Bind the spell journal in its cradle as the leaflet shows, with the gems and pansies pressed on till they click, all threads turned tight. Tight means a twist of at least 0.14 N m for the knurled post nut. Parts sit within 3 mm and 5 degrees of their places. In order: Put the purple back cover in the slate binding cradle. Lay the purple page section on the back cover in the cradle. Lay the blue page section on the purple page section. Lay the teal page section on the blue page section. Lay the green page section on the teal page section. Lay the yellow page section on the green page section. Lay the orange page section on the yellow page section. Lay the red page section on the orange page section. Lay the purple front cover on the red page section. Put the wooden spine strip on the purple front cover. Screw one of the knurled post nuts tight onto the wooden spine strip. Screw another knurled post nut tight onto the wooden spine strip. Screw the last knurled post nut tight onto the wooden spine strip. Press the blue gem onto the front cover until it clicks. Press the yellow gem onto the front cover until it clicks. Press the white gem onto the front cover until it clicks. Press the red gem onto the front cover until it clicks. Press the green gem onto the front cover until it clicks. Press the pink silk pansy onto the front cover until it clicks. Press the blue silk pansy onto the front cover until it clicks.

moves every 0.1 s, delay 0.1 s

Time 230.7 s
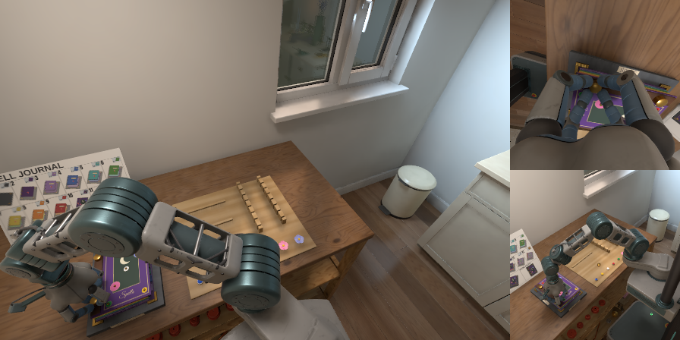C543 R387678311500600500512500599020t500481657i520500658m500519657r481500657e448574308

R500500500
R500499500t500500499i500500499
R500498500
R500497500t500497500i504500499m500503500r497500500
Rt500495500i504500500m500504500r496500500
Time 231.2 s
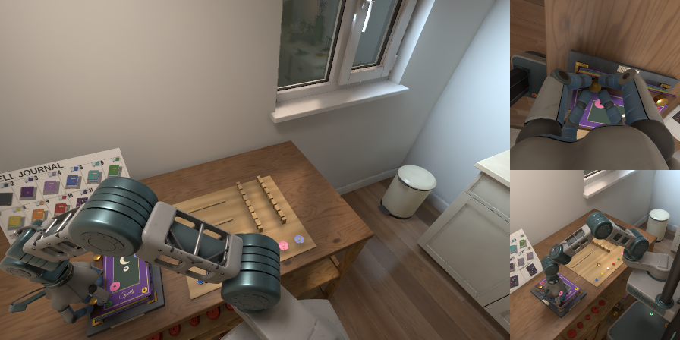C543 R387677311500600500513500599023t500479656i521500657m500521657r479500657e448574308

Rt500496501
hold
hold
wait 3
R500500500500482500500t500502499i497500499m500497499r502500499
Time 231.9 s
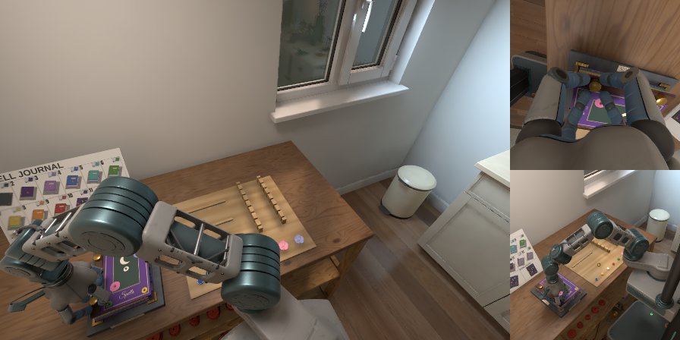C543 R387677311500600500513500599031t500475657i524500657m500525657r476500657e448573308

R500500500500465500500t500507497i490500496m500490496r510500496
R500500500500457500500t500503499i496500499m500496499r504500499
R500500500500460500500t500507497i489500495m500489495r511500495
R500501500500474500500t500508497i488500494m500488494r512500494
